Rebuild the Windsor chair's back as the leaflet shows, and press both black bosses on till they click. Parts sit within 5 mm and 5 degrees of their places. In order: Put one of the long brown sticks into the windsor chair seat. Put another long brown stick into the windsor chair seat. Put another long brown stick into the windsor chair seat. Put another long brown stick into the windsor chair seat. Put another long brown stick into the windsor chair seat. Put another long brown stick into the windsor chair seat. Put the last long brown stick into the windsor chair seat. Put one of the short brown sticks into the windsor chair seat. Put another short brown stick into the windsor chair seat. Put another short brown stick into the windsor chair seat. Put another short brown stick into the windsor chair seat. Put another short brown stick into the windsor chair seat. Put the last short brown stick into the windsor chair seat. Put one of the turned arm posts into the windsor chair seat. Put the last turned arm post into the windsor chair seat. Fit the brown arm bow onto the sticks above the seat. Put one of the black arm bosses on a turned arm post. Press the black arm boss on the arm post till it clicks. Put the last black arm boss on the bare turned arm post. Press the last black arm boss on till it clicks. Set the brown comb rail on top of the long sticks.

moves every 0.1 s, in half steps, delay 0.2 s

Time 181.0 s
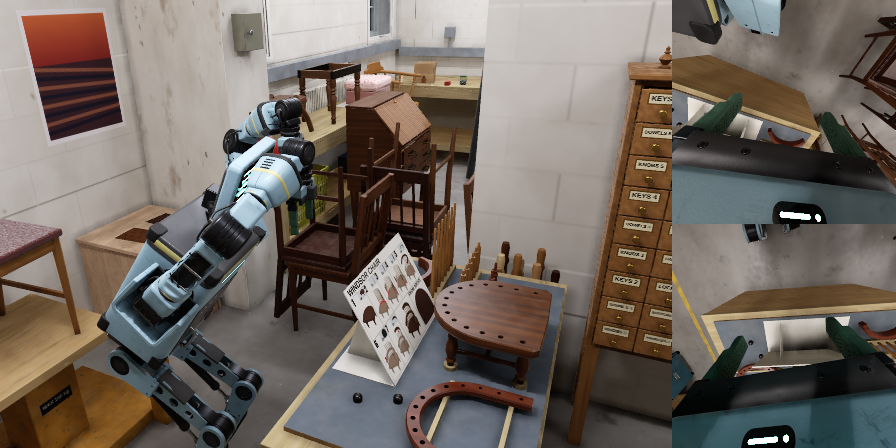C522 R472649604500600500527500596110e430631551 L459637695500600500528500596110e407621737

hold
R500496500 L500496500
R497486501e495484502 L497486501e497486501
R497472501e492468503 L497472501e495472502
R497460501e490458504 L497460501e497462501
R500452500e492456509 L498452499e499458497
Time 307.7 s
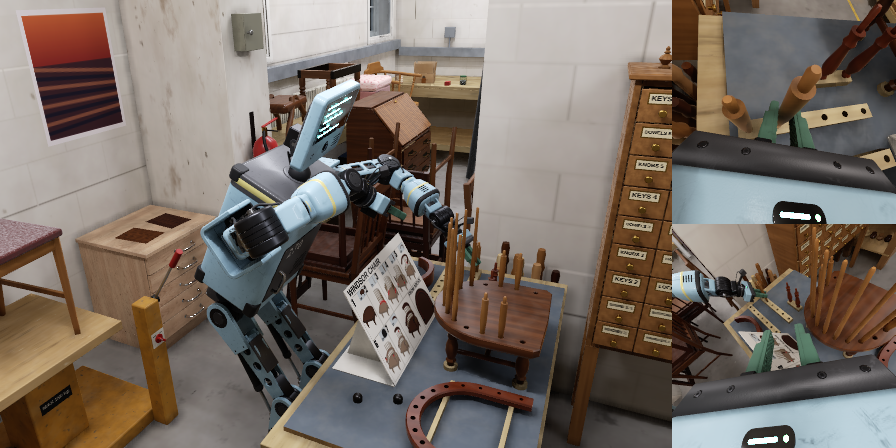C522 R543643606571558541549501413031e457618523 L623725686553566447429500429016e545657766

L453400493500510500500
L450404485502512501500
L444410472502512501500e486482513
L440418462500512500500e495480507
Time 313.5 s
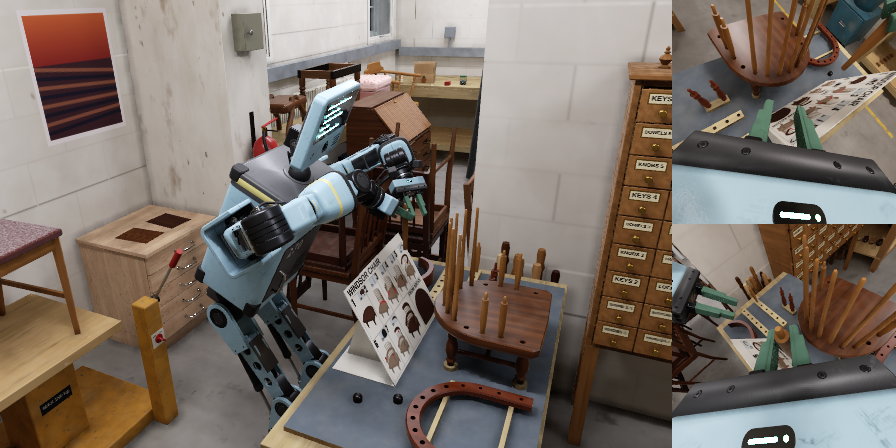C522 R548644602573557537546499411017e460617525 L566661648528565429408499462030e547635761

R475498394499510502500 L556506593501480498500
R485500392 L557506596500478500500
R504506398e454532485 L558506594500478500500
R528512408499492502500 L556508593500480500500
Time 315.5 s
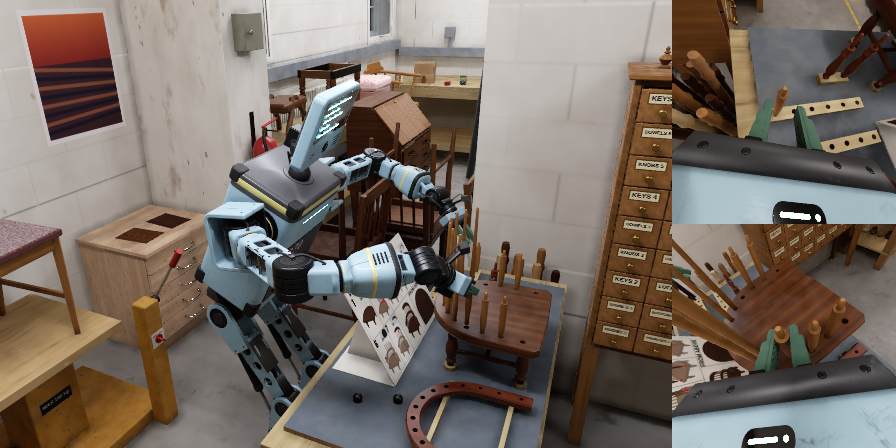C522 R586677558567558547557500418016e473647523 L622714704553566447429500429030e533654777

R499498502 L500502500
hold
L500500500
hold
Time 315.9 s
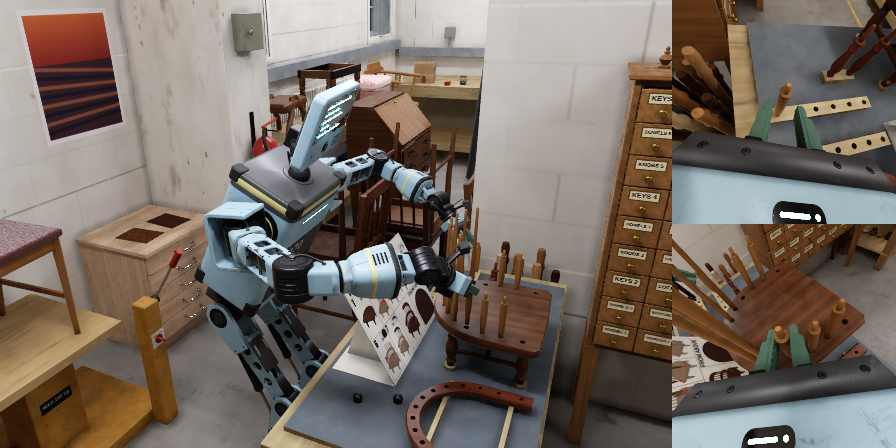C522 R586677558567558547557500418016e473647523 L623717703553566447429500429030e536654775

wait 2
R500502500
R500508500499500502500
R500512500
R500512500
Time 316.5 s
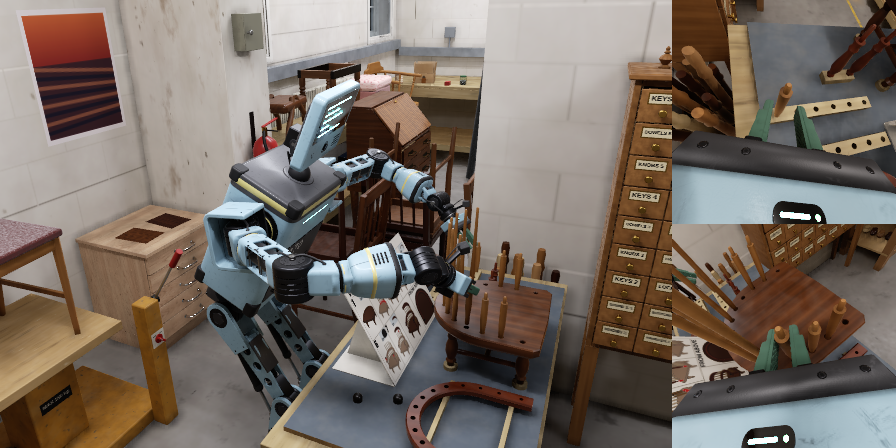C522 R586678558567558547557500418016e473647523 L623718703553566447430500429030e536654775

R500512500
R500510500
R500510500
R500512500
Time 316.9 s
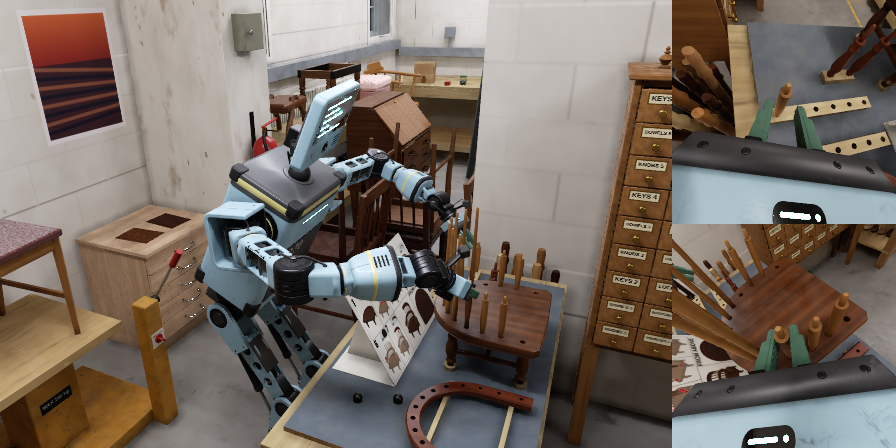C522 R586680558566559547557501418016e473649523 L623718703553566447430500429030e536654775

R500512500
R500510500
R500510500
R500512500
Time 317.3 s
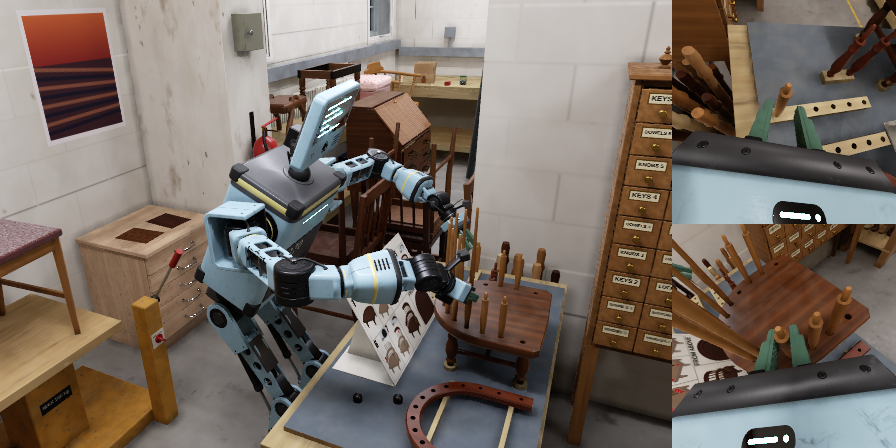C522 R586683558566559547557501418016e473650523 L623718703553566447430500429030e536654775

R500512500
R500510500
R498508499
hold
